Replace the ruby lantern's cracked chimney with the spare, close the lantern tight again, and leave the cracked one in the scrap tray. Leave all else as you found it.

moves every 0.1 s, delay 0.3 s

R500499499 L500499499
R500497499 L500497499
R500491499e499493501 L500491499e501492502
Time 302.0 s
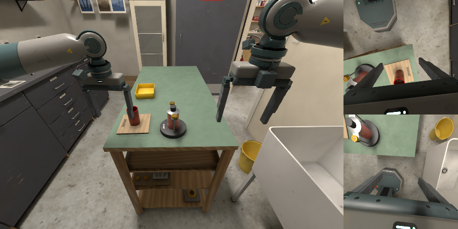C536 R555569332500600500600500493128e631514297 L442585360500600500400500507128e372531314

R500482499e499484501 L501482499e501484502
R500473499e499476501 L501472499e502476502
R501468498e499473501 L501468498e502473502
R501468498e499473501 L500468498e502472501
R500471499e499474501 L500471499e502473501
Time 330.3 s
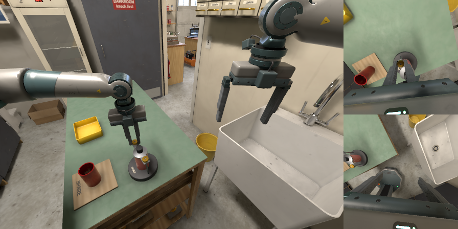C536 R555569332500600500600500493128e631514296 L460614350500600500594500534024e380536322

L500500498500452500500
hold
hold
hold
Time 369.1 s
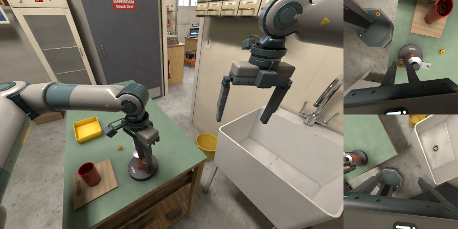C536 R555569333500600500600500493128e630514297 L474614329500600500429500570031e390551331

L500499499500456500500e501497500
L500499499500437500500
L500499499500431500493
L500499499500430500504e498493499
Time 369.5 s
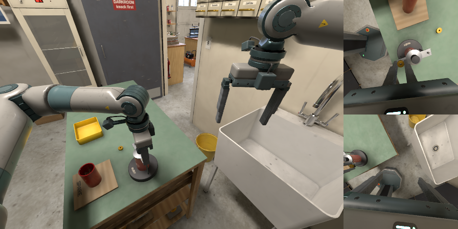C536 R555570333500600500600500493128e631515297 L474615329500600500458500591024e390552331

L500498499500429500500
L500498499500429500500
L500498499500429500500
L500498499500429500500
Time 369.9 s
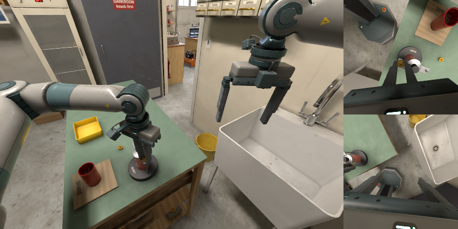C536 R555568333500600500600500493128e631514296 L474614329500600500404500528024e390548331

L500498499500429500500e499492499
L500498499500429500500
L500498499500429500500
L500498499500429500500
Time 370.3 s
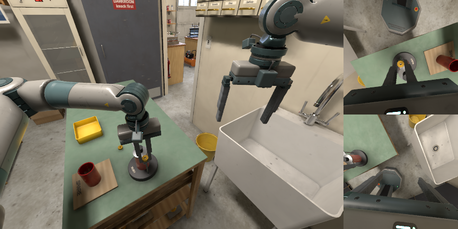C536 R555568333500600500600500493128e631514296 L474614329500600500415500447024e390547330

L500498499500429500500e501493499
L500497499500429500500
L500497499500429500500
L500497499500429500500
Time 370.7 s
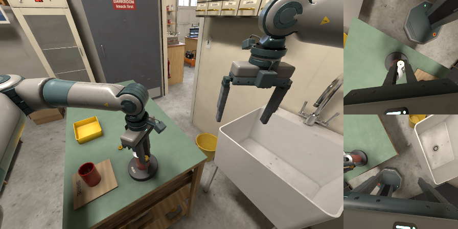C536 R555569333500600500600500493128e631514296 L474614329500600500482500402024e390545330

L500497499500429500500e501492499
L500497499500429500500
L500497499500429500500
L500497499500429500500e501491499
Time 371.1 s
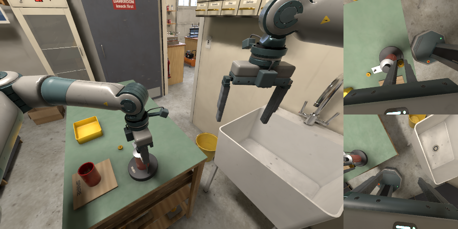C536 R555568333500600500600500493128e630514296 L474614329500600500560500420024e390542330

L500498499500429500500
L500499499500429500500
L500499499500429500500
L500499499500429500500e502492499
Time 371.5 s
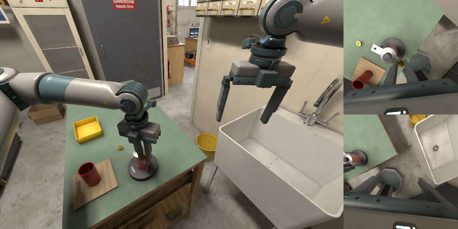C536 R555568333500600500600500493128e630514297 L474613329500600500598499481024e390540329

L500499499500433500500
L500499499500452500500
hold
hold
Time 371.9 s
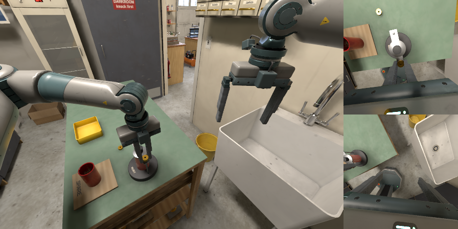C536 R555569333500600500600500493128e631514296 L474613329500600500574499568024e390536329

L499499499500498500500
hold
hold
hold
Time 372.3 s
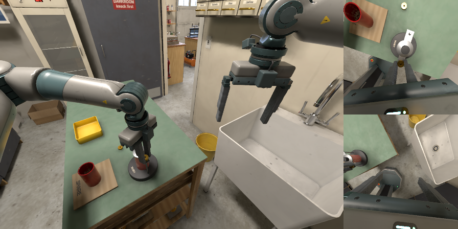C536 R555568333500600500600500493128e630514296 L475613329500600500549500587024e390536329

L500495498
L500491499
L500488499
L500485499
L501478501
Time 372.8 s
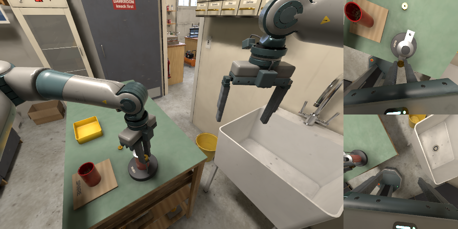C536 R555568333500600500600500493128e630514296 L474613329500600500548500588024e390535328

L504472508500501500500
L513476525500503500500
L522486542500505500500e526496512
L529498554500507500500e534502517
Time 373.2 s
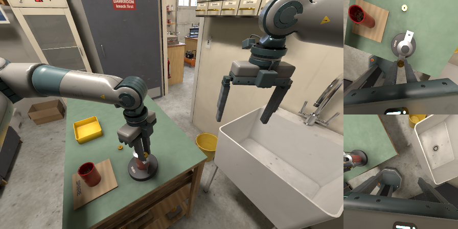C536 R555568333500600500600500493128e630514296 L475607330500600500548499587024e390532328

L530509558500508500500
L526526551501508500500
L521542541502508500500
L515556530502508500500
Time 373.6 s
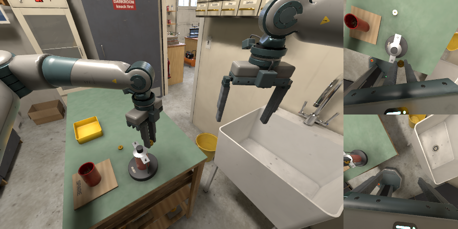C536 R555568333500600500600500493128e630514297 L481602341500600499553501585024e396531331

L512563524502508499500
L510565520501507499500
L509564518501506499500
L506555512
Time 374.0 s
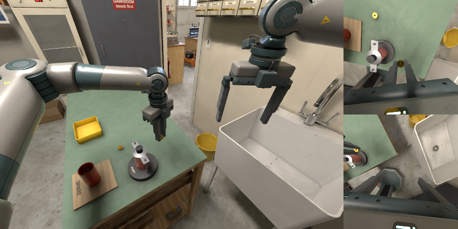C536 R555568332500600500600500493128e630514296 L489617357500600499561501579024e408542337

L503544506501503500500
L501531501
L500521499
hold
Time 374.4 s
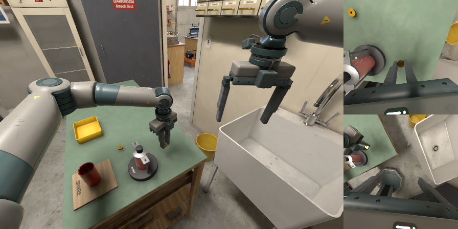C536 R555568332500600500600500493128e630514296 L492637363500600499566501575024e412554339

L499505499
hold
hold
hold
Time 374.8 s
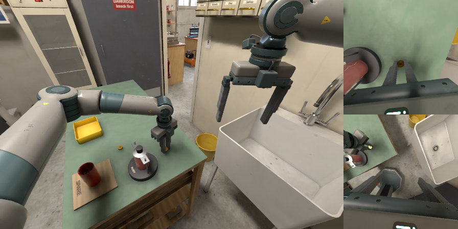C536 R555568332500600500600500493128e630514296 L492644364500600500567500574024e413557340

hold
L499500499500500500512
hold
hold
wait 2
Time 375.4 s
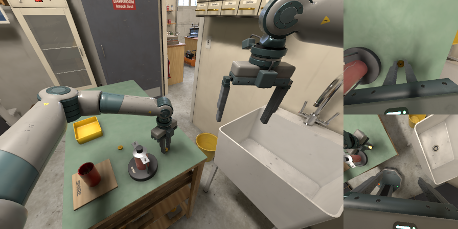C536 R555568332500600500600500493128e630514296 L492645364500600500567500574036e412558340

hold
Re499501502 L500487499e501490500
L499473498
L497456496500501500500
L494446493500503500504
L490440490500505500500
